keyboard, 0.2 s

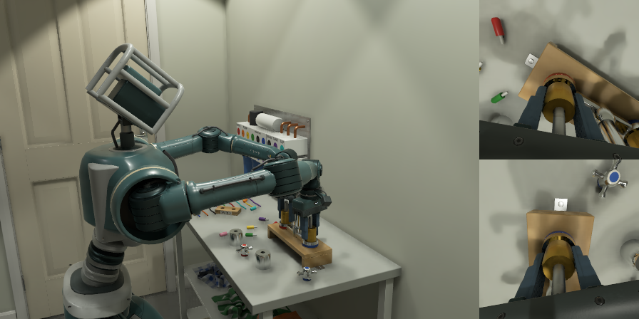R 206 554 1242, 1 100 -1, -79 0 -61, 36. L 148 555 1390, 0 100 0, 66 0 -75, 37. Base. Camera 1444, -1 24 97, 100 3 0

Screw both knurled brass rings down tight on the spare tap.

R> w1 e11 x36 L> w1 e11 x36
